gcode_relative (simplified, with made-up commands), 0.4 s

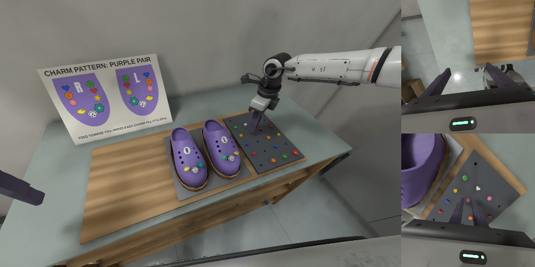R 547 -283 877, 0 0 -100, 68 -73 0, 25. L 271 368 1022, 0 0 -100, 22 -98 0, 110. Base. Head -7 49. Camera 147 -9 1334, 65 -8 -76, -12 -99 0

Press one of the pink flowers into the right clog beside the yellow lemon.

T1 G91 G1 X0.4 Y0.1 Z-3.1 A0.0 B0.2 C-0.4 S25.2
